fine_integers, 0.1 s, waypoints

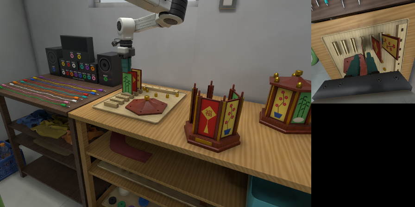R 723 85 169, 0 0 -100, 100 3 0, 22. Base. Camera -140 -537 415, 82 42 -39, 46 -89 3
72334,8507,16929,21899,22508,1,2228,0,0,0

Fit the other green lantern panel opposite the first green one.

72334,8507,13929,21909,22521,51,2228,48,-58,11
